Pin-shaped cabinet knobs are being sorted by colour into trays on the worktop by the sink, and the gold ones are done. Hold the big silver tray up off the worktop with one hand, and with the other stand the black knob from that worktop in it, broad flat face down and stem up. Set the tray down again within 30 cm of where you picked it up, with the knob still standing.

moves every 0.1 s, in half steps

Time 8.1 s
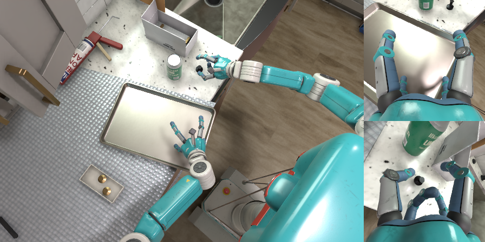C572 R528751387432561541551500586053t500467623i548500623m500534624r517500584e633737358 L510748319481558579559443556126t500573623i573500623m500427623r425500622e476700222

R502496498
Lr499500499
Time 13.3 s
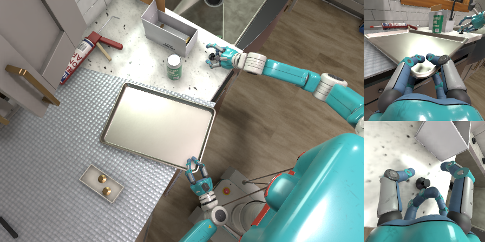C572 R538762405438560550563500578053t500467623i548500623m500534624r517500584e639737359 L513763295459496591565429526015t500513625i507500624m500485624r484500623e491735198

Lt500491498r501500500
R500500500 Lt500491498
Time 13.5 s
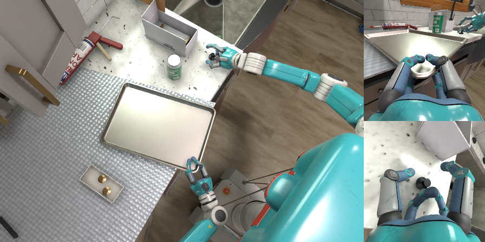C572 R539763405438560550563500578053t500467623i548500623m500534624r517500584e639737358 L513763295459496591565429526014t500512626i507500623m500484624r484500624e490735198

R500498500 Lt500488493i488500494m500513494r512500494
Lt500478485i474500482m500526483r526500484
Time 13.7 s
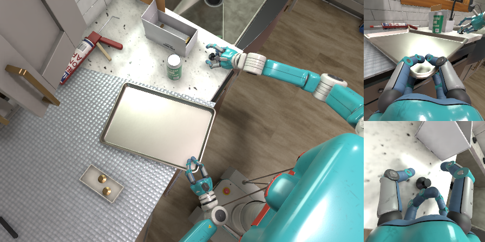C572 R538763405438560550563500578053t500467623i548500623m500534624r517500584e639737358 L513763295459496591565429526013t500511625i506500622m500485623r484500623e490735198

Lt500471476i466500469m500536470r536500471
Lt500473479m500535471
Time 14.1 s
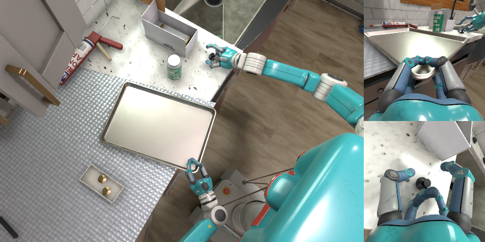C572 R538763405438560550563500578053t500467623i548500623m500533624r517500584e639737358 L513763295459497591564428527006t500507622i504500621m500487622r486500622e490735198

Rt500514500m500492501
Rt500508500m500490500
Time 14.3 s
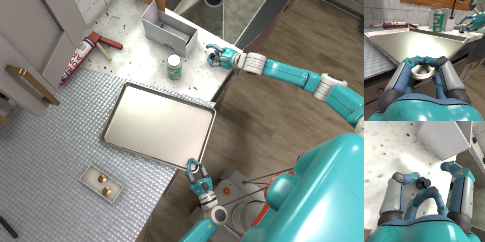C572 R538763405438560550563500578034t500480624i548500623m500527625r517500584e639737359 L513763295459497591565429527006t500507622i504500621m500487622r486500622e490735198

Rm500489498
Rm500490498
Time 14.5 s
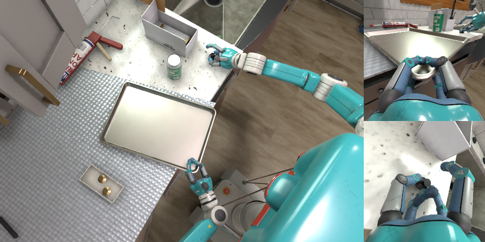C572 R538763405438560550563500578024t500484624i548500623m500521625r517500584e639737359 L513763295459497591565428527006t500507622i504500621m500487622r486500622e490735198

hold
Rt500502499m500493498
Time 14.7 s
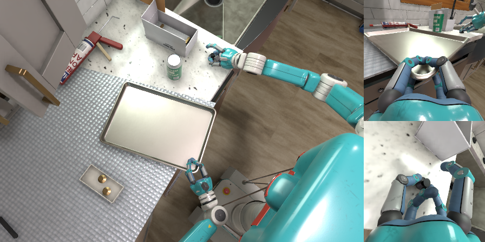C572 R538763405438560550563500578021t500484624i548500623m500518624r517500584e639737359 L513763295459497591565428527006t500507622i504500621m500487622r486500622e490735198

Rt500503498m500490497
Rt500505497m500488496
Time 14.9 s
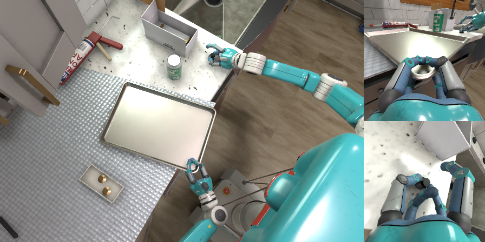C572 R538763405438560550563500578020t500483624i548500623m500517624r517500584e639737359 L513763295459497591565428527006t500507622i504500621m500487622r486500622e490735198

Rt500506497m500487495
Rt500508496m500487494
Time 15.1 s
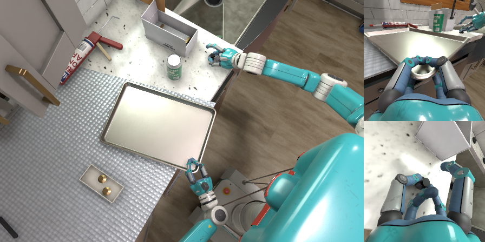C572 R538763405438560550563500578019t500483624i548500623m500515624r517500584e639737358 L513763295459497591565428527006t500507622i504500621m500487622r486500622e490735198

Rt500510495m500489494
R500494498 L501500496
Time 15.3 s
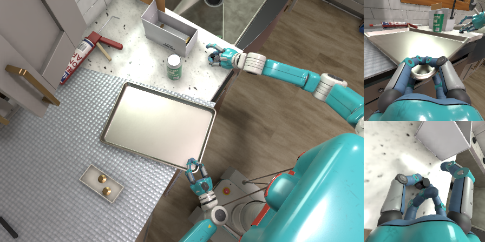C572 R538763405438560550563500578018t500483623i548500623m500515624r517500584e639737358 L513763295459497591565428527006t500507622i504500621m500487622r486500622e490735198

R500484498 L501496496503500505500
R501464496 L501488496505500507500
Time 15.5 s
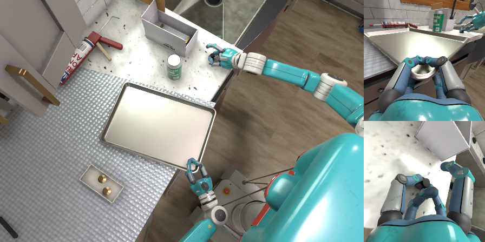C572 R538762405438560550563500578018t500484623i548500623m500516624r517500584e639737359 L513763295459498591564428527006t500507622i504500621m500487622r486500622e490735198

R498438489e494490509 L501476496e495494505
R494418477 L502462498e491488507
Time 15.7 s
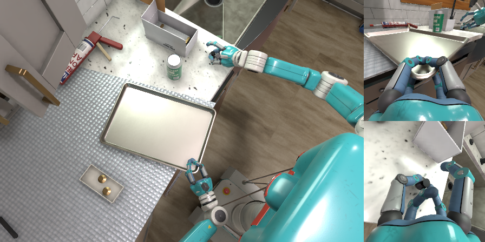C572 R538756405438560550563500578018t500484623i548500623m500516624r517500584e639736360 L513762295459498591564429527007t500507622i503500621m500487622r486500622e490734198

R488406461 L502448500
R485406447500498500500 L502442500509500508500
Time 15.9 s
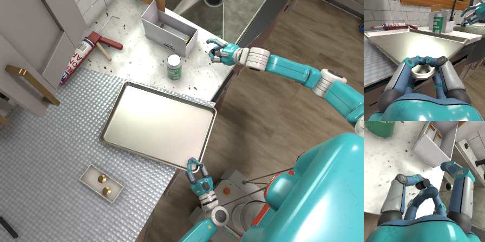C572 R537747401438560550563500578018t500484623i548500623m500516624r517500584e637734362 L513758295459498591565429528007t500507622i503500621m500487622r486500622e488732198

R480422428502488500500 L504444501510500510500
R475446412502480500500 L506452499
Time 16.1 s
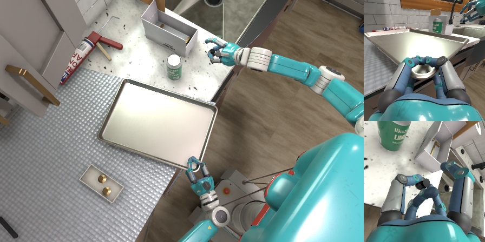C572 R534738394436560548560500580018t500484623i548500623m500516624r517500584e634732363 L514752295459497591565429527007t500507622i503500621m500487622r486500622e487731198

R470466401500474500500 L506464499
R465480398500472500500e469508491 L504478499507502505500
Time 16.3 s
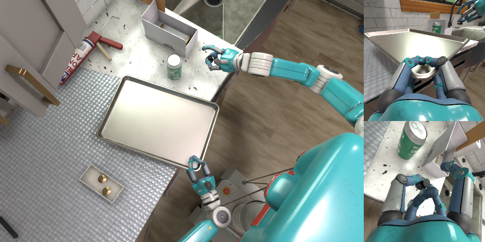C572 R531734383432560542552500585018t500484623i548500623m500516624r517500584e632731363 L514749295459496591566430527007t500507622i503500621m500487622r486500622e486730198

R459488397500472500500 L502486500
R455492399500474500500
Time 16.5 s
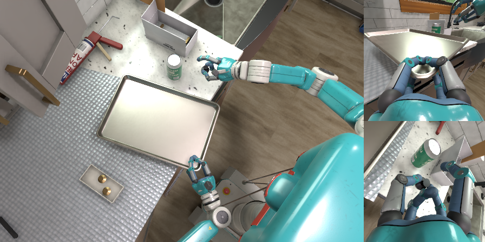C572 R526734372428560534543500590018t500484623i548500623m500516624r517500584e628733362 L514748295460496592566429526006t500507622i503500621m500487622r486500622e486730198

R452494400500474500500
R448494402500474500500 L500494498
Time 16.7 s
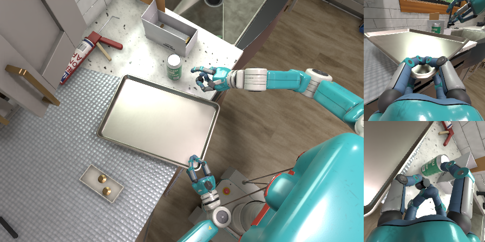C572 R523733364426560529537500593018t500484623i548500623m500516624r517500584e623733361 L514748295460496592566429526007t500507622i503500621m500487622r486500622e486730198

R448494404500476500500e443506478 L500494498509500508500
R447498406500476500500e444506474
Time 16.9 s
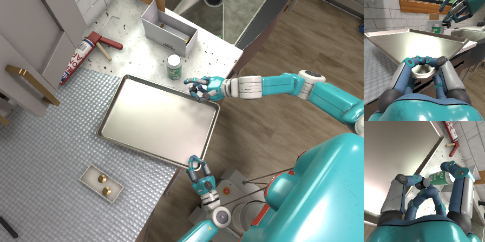C572 R515733351423560521526500597018t500484623i548500623m500516624r517500584e617733358 L514748295460495592566429525007t500507622i503500621m500487622r486500622e486730198

R451500410500474500500e449502477
R459504420500478500500
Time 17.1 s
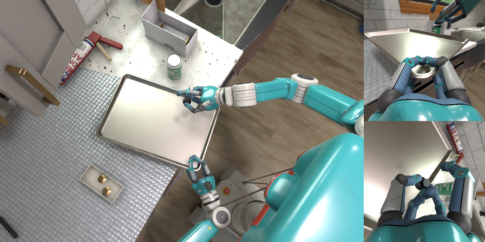C572 R510733341421560513517500599018t500484623i548500623m500516624r517500584e611733356 L514748295460495592566430525007t500507622i503500621m500487622r486500622e486730198

R469518436500488500500
R478526453
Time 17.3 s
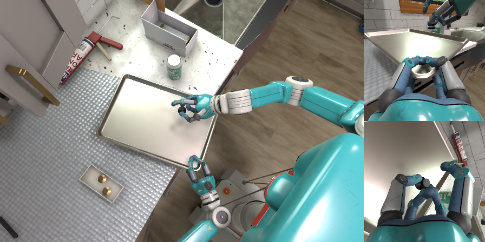C572 R506735334421561509512500599018t500484623i548500623m500516624r517500584e607734353 L514748295460495592566430525007t500507622i503500621m500487622r486500622e486730198

R489526472 L502494498509500508500
R496518485
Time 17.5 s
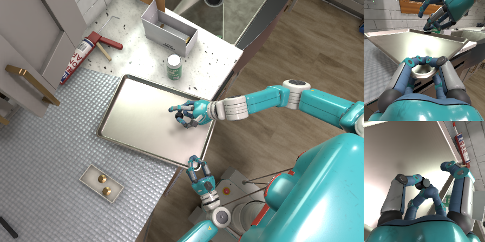C572 R504738331421560509511500599018t500484623i548500623m500516624r517500584e606735351 L514748295460494592567430525007t500507622i503500621m500487622r486500622e486730198

R499508492
hold
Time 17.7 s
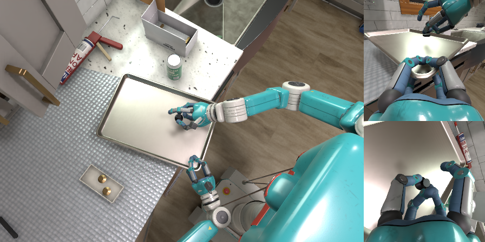C572 R504740330421561509511500599018t500484623i548500623m500516624r517500584e606736350 L514748295460494592567430525007t500507622i503500621m500487622r486500622e486730198

R502496498
hold
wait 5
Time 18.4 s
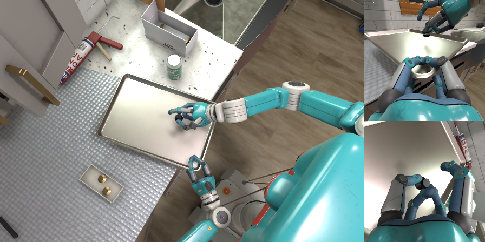C572 R504740330421560509511500599018t500484623i548500623m500516624r517500584e606736350 L514748295460494592567430525007t500507622i503500621m500487622r486500622e486730198

R504500499 L502492500508498503500
R502504498 L502492500506498501500
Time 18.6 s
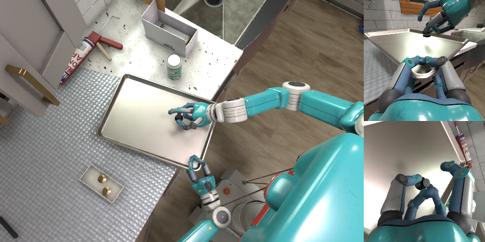C572 R504740330421560509511500599018t500484623i548500623m500516624r517500584e606736350 L514748295459494591566429525007t500507622i503500621m500487622r486500622e486730198

R502506498 L502494498506500501500
R502506498
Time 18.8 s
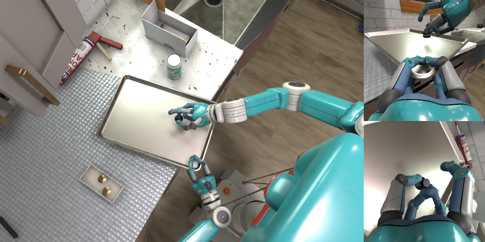C572 R504741330421560509511500599018t500484623i548500623m500516624r517500584e607736350 L514748295460495591565428525007t500507622i503500621m500487622r486500622e486730198

R502508498 L500494498
R502508498
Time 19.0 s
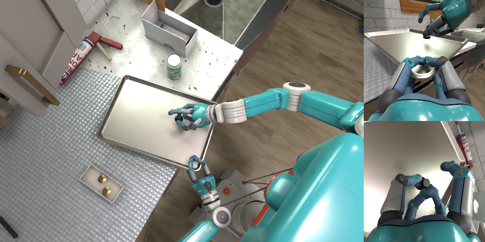C572 R504743330421560509511500599018t500484623i548500623m500516624r517500584e607737350 L514748295460495591565428525007t500507622i503500621m500487622r486500622e486730198

R502508498
R502506498
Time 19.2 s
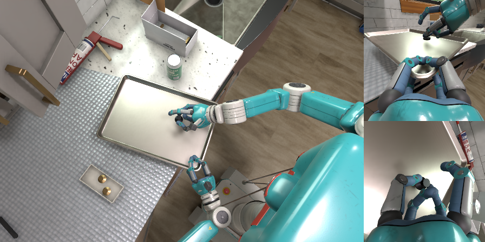C572 R504744330421560509511500599018t500484623i548500623m500516624r517500584e607737350 L514748295460495591565428525007t500507622i503500621m500487622r486500622e486730198

R502506498
R502506498
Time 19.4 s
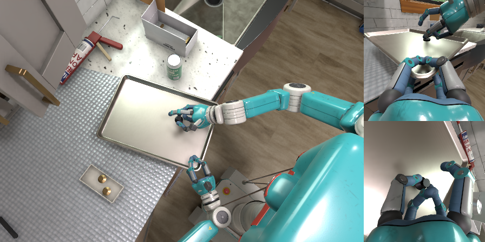C572 R504745330421560509511500599018t500484623i548500623m500516624r517500584e608738349 L514748295460495591565428525007t500507622i503500621m500487622r486500622e486730198

R502506498
R502506498
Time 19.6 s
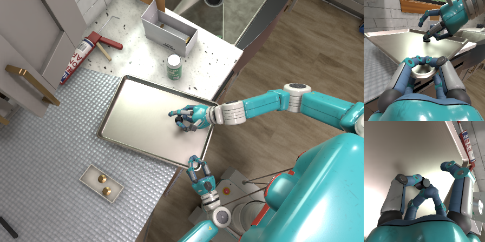C572 R504746330421560509511500599018t500484623i548500623m500516624r517500584e608738349 L514748295460495591565428525007t500507622i503500621m500487622r486500622e486730198

R502506498
R502494498 L502494498
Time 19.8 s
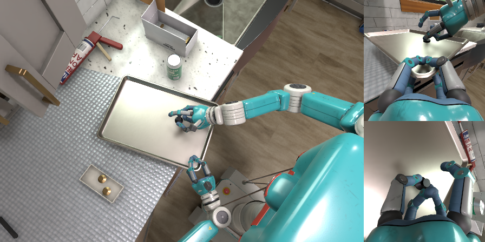C572 R504746330421560509511500599018t500484623i548500623m500516624r517500584e609738349 L514748295460496591565428525007t500507622i503500621m500487622r486500622e486730197

hold
hold
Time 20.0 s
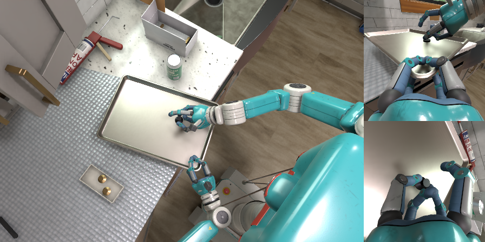C572 R504746330421560509511500599018t500484623i548500623m500516624r517500584e608738349 L514748295460496591565428525007t500507622i503500621m500487622r486500622e486730197

hold
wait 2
Rt500489500m500507500
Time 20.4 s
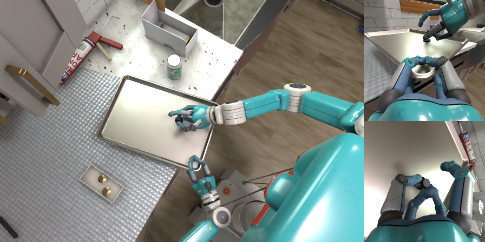C572 R504746330421560509511500599018t500484623i548500623m500516624r517500584e608738349 L514748295460495591565428525007t500507622i503500621m500487622r486500622e486730197

Rt500490498m500507499
Rt500491497
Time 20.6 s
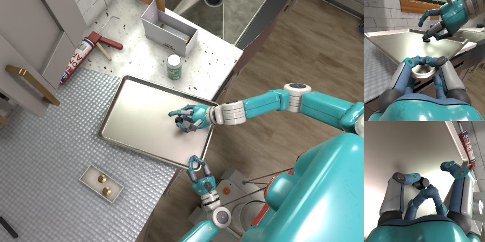C572 R504746330421560509511500599023t500480622i548500623m500518623r517500584e608738349 L514748295460495591565428525007t500507622i503500621m500487622r486500622e486730197

Rt500487499m500507499
Rt500492502m500509500
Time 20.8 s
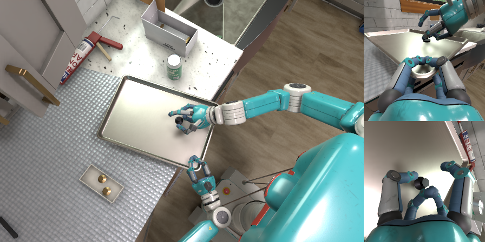C572 R504746330421560509511500599034t500475620i548500623m500522623r517500584e608738349 L514748295460495591565428525007t500507622i503500621m500487622r486500622e486730197

Rt500495503m500509501
Rt500500502
